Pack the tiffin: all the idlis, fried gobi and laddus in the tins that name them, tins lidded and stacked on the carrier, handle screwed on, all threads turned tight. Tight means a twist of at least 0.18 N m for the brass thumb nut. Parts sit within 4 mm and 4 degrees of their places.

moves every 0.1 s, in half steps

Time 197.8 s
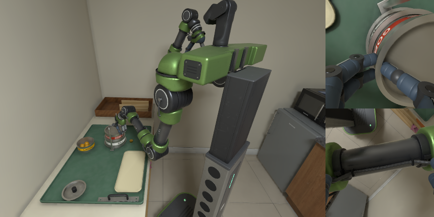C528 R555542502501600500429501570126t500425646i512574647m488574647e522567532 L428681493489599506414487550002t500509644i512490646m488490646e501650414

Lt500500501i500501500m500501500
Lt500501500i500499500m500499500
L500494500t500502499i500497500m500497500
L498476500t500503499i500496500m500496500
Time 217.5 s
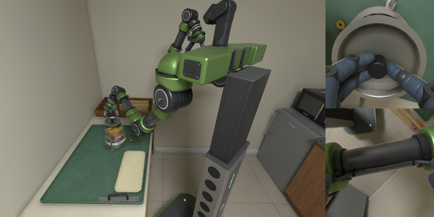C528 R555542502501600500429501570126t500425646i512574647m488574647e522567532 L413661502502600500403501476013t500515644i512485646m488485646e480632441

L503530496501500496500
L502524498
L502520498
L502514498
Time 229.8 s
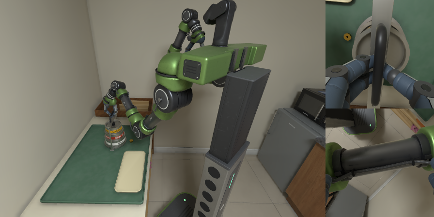C528 R555542502501600499429501570126t500425646i512574647m488574647e522567532 L414647498500600500400500500000t500504644i512497645m488497646e480634439

L486518532
L496522513
L499522504
L500520500
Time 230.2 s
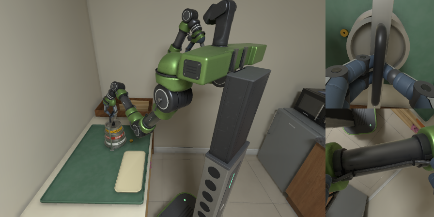C528 R555542502501600500429501570126t500425646i512574647m488574647e522567532 L413651501500600500400500500000t500504644i512497645m488497646e479633440

L502520500
L502518498
L502516498
L502512498
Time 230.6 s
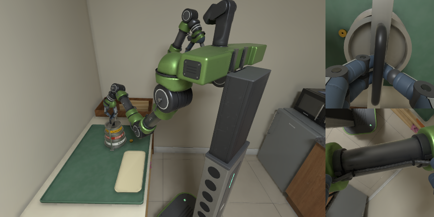C528 R555542502501600500429501570126t500425646i512574647m488574647e522567532 L413654502500600500400500500000t500504644i512497645m488497646e480633440

hold
hold
hold
hold
L502506498
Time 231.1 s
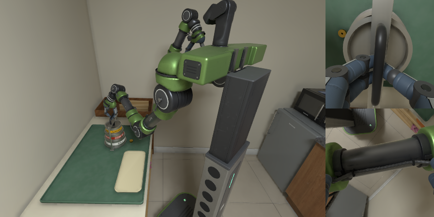C528 R555542502501600500429501570126t500425646i512574647m488574647e522567532 L413655501500600500400500500000t500504644i512497645m488497646e480634439

L502512498
L502514498
hold
L502502500
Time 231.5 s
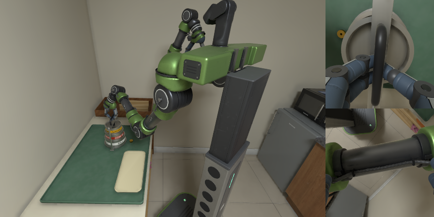C528 R555542502501600500429501570126t500425646i512574647m488574647e522567532 L413657501500600500400500500000t500504644i512497645m488497646e480634439

hold
hold
Lt500497499i500502499m500502499
Lt500503501i500498501m500497501
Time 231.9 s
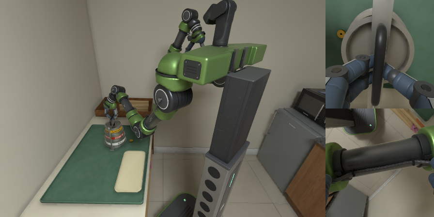C528 R555542502501600500429501570126t500425646i512574647m488574647e522567532 L413657501500600500400500500000t500504644i512497645m488497646e480634439

Lt500511501i500489501m500489501
Lt500519501i500484501m500481501
Lt500522501i500478501m500478501
Lm500483500
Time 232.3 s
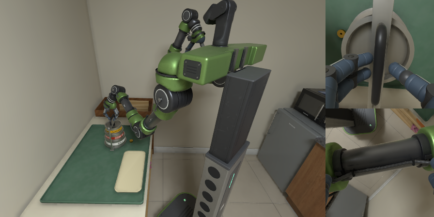C528 R555542502501600500429501570126t500425646i512574647m488574647e522567532 L413657502500600500400500500028t500524646i512480647m488478647e480634439

Li500489500
hold
hold
hold
L502488498
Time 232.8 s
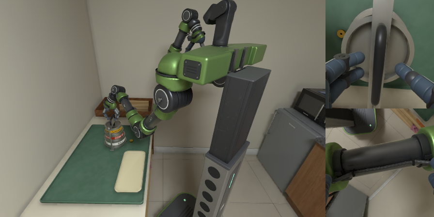C528 R555542502501600500429501570126t500425646i512574647m488574647e522567532 L413657502500600500400500500040t500529646i512472647m488472647e480634439

L502468498
L514442496500496500500
L532422496500490500500
L565428491500476500500
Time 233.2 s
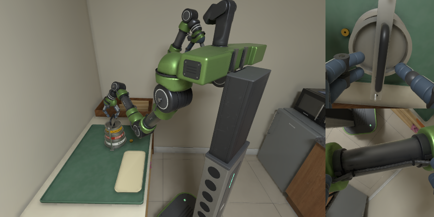C528 R555542502501600500429501570126t500425646i512574647m488574647e522567532 L415649501500600501400500498040t500529646i512472647m488472647e480633440

L599454489500460500500
L617500484500444500500
L618548480498436500500
L602588476498436500500
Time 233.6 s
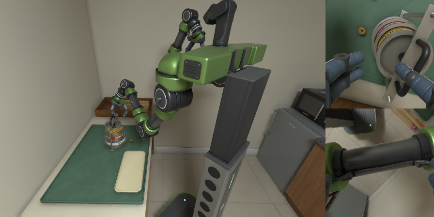C528 R556542502501600500429501570126t500425646i512574647m488574647e522567532 L429647500499600501403500475040t500529646i512472647m488472647e486636441

L579618475498440500500
L560634478500444500500
L546642482500448500500
L540644495500446500500
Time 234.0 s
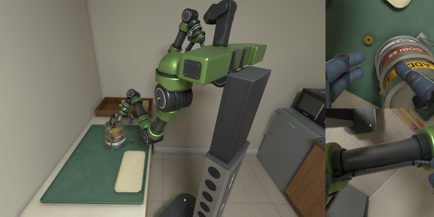C528 R555542502501600500429501570126t500425646i512574647m488574647e522567532 L440668496499600500417500445040t500529646i512472647m488472647e494641435

L534646510500442498500
L527642525500442500500
L521634536500450500500
L514616532500464500500
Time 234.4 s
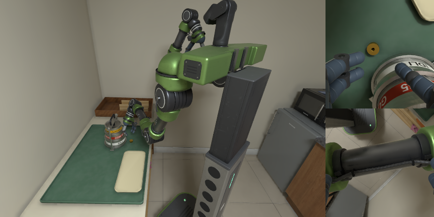C528 R555542502501600500429501570126t500425646i512574647m488574647e522567532 L444690500500600500436499423040t500529646i512472647m488472647e495641436

L509594523500478500500
L504564512
L503536504
hold
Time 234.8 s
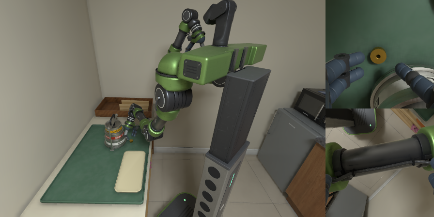C528 R555542502501600500429501570126t500425646i512574647m488574647e522567532 L445700503500600499441499419040t500529646i512472647m488472647e494639439

L502504498
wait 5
L499498496
hold
hold
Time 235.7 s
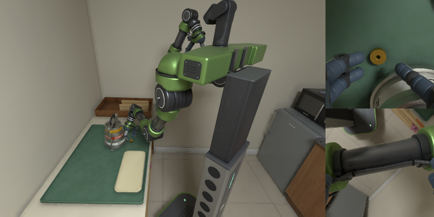C528 R555542502501600499429501570126t500425646i512574647m488574647e522567532 L445700502500600500441499419040t500529646i512472647m488472647e494639439

L500512498t500498500i500501500m500501500
L500526498502500500500t500491498i500507499m500506499
L500538498t500497500i500502500m500502500
L502540498t500490497i500508498m500508498
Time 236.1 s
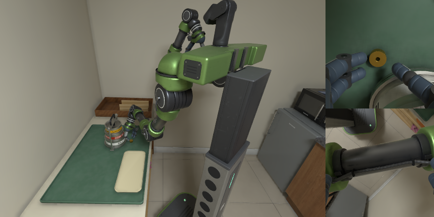C528 R555542502501600500429501570126t500425646i512574647m488574647e522567532 L445703502500600500441500419033t500525645i512475646m488474646e494639439

L502536498t500502501i500500501m500500501
L502530498
Lm500498501
Li500499500
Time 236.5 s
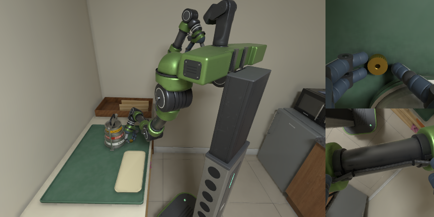C528 R555542502501600500429501570126t500425646i512574647m488574647e522567532 L445709502500600500441500419032t500525646i512476647m488476647e494639440

hold
L500500498
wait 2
Lt500495500i500504500m500504500
Li500505500m500505500
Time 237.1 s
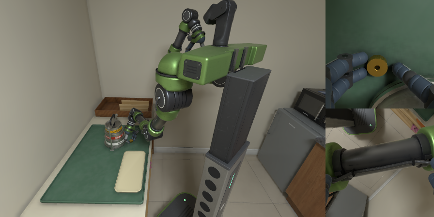C528 R555542502501600500429501570126t500425646i512574647m488574647e522567532 L445709502500600500441500419033t500525646i512476647m488476647e493639440

Lt500494500i500505500m500505500
Lt500494500i500505500m500505500
Lt500494500i500505500m500505500
Lt500497500i500505500m500505500
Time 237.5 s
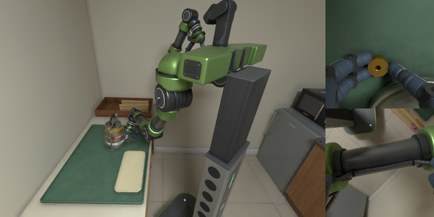C528 R555542502501600500429501570126t500425646i512574647m488574647e522567532 L445709502500600500441500419020t500518646i512481647m488482647e493639440

Lt500496498i500503499m500502499
Lt500490496i500507497m500507497
Lt500484493i500511495m500511495
Lt500484493i500513495m500512495
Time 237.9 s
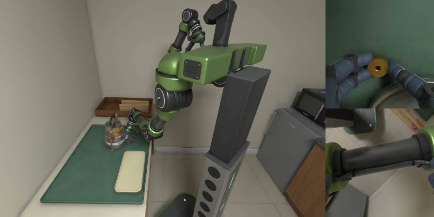C528 R555542502501600499429501570126t500425646i512574647m488574647e522567532 L445709502500600500441500419017t500517645i512482646m488483646e493639440

L502498498t500484493
Lm500512496
L502494498t500485494
L502478498
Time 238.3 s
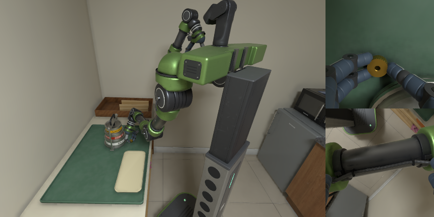C528 R555542502501600499429501570126t500425646i512574647m488574647e522567532 L445709502500600500441500419017t500516645i512482646m488483646e494639440

L502456502
L504428512
L506408529
L512400557500504500500
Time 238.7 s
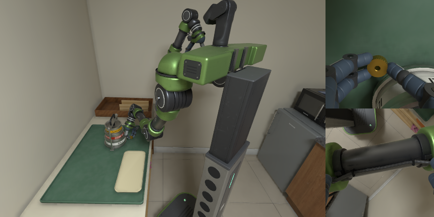C528 R555542502501600500429501570126t500425646i512574647m488574647e522567532 L445699505500600501441500419017t500516645i512482646m488483646e494639440

L517400580
L521402600500506500500
L520404608500506500500
L515402609500508500500
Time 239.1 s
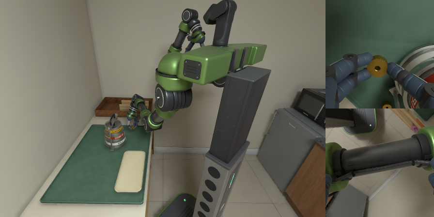C528 R555542502501600500429501570126t500425646i512574647m488574647e522567532 L448685519500600500439500421017t500516645i512482646m488483646e492631451

L502398603500508500500
L475392582500508500500
L447390557500508500500
L417396527500508500500
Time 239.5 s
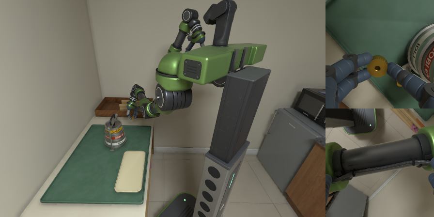C528 R556542502501600499429501570126t500425646i512574647m488574647e522567532 L444669532500600500435500424017t500516645i512482646m488483646e489616464

L397406502500508500500
L384414481
L381418471502506500500
L385424469502506500500
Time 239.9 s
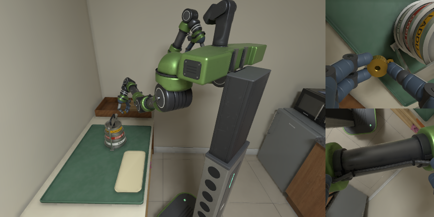C528 R555542502501600499429501570126t500425646i512574647m488574647e522567532 L427656531500600500433500426017t500516645i512482646m488483646e480607467

L391428470500506500500
L412442473
L433456479500504502500
L462472485
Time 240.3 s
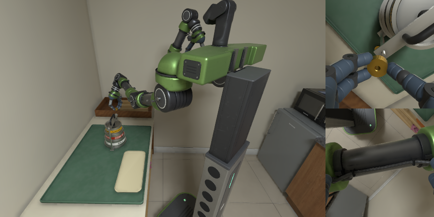C528 R555542502501600500429501570126t500425646i512574647m488574647e522567532 L413648527500600500431500428017t500516645i512482646m488483646e472600467

hold
hold
L499496496
hold
hold
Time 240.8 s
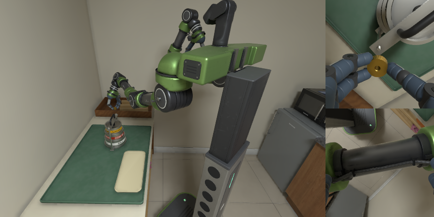C528 R555542502501600500429501570126t500425646i512574647m488574647e522567532 L412647527500600500431500428017t500516645i512482646m488483646e471599466

L505516493
L507534489
L508550487498500498500
L509552489
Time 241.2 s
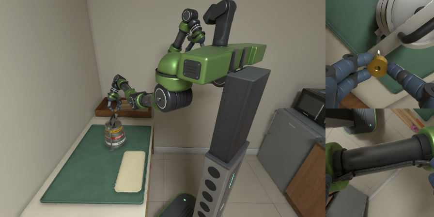C528 R555542502501600499429501570126t500425646i512574647m488574647e522567532 L412652526500600500431500428017t500516645i512482646m488483646e471601465

L507544491
L505534493500500500500
L503526496t500486495i500513495m500513495
L503522496
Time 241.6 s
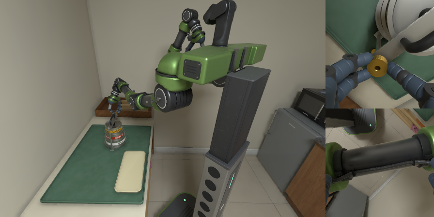C528 R555542502501600500429501570126t500425646i512574647m488574647e522567532 L413658526500600499431500428017t500516645i512482646m488483646e471602465

L501516496
hold
hold
hold
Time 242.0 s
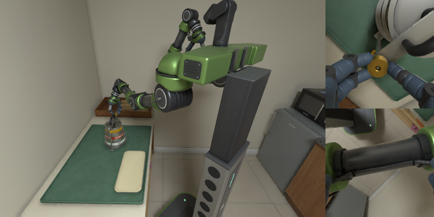C528 R556542502501600500429501570126t500425646i512574647m488574647e522567532 L413659526500600499431500428017t500517645i512483646m488483646e472602465

hold
hold
hold
L499500496500516500500
L499502496502534502500
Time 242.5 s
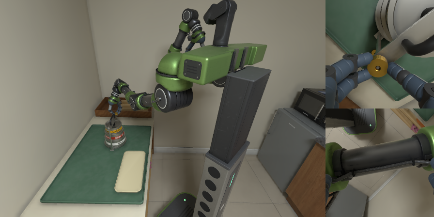C528 R556542502501600499429501570126t500425646i512574647m488574647e522567532 L413659526500600500429500430017t500517645i512483646m488483646e472602465

L500502498502568502500
L500502498502596502500
L500500498500618500500
L502502498500630502500
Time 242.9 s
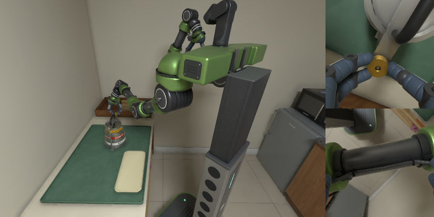C528 R556542502501600500429501570126t500425646i512574647m488574647e522567532 L413659526501600500405501470017t500517645i512483646m488483646e475613459

L502502498500634502500
L502500498500636502500
L502500498500636502500
L502500498500630502500
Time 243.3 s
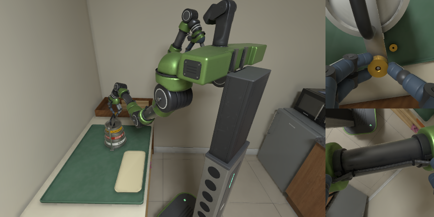C528 R555542502501600499429501570126t500425646i512574647m488574647e522567532 L413659526501600499407501538017t500517645i512483646m488483646e477623451

L501500496503596504500
L501500496503558504500
hold
hold
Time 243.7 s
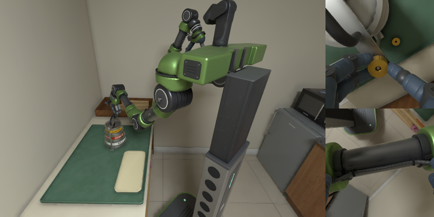C528 R556542502501600499429501570126t500425646i512574647m488574647e522567532 L413659526499600500425499566017t500517645i512483646m488483646e477626447

hold
hold
L499502496500498498500t500489496i500509497m500509497
L499502496500492498500t500496499i500503499m500503499
L499500494500480500500t500501500i500499500m500499500
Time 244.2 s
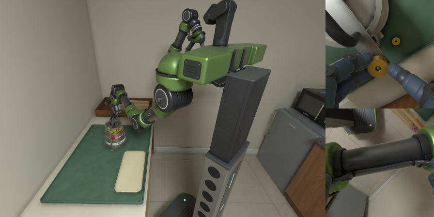C528 R556542502501600500429501570126t500425646i512574647m488574647e522567532 L413659526500600500424500565018t500517645i512483646m488483646e477626447

L499500494500464500500t500502500i500498500m500498500
L499502494498430500500t500502500i500498500
L501500496500398500500m500499500
L501498496500372500500i500499500
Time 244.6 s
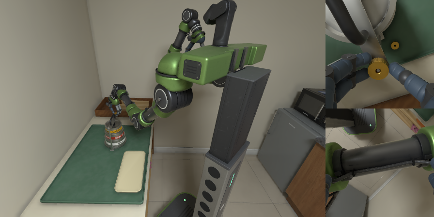C528 R555542502501600500429501570126t500425646i512574647m488574647e522567532 L413659526501600500412500548023t500520646i512481646m488480646e477625449

L502496498500358502500i500501500
L500496498500352502500i500501500
L500496498498352502500
L500496498498358502500
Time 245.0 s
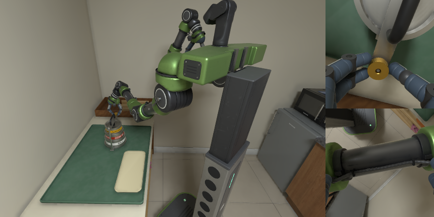C528 R555542502501600500429501570126t500425646i512574647m488574647e522567532 L413660526501600501405502469023t500520646i512481646m488480646e476615458

L499496496498364502500t500501500m500501500
L501494494498392502500
L501494492498430502500i500499500
hold
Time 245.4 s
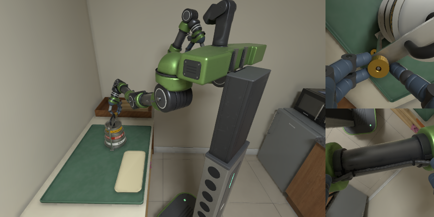C528 R555542502501600500429501570126t500425646i512574647m488574647e522567532 L413660526501600501437501423024t500521646i512481646m488481646e470598466

hold
Li500501500
hold
Lt500499500i500499500m500499500
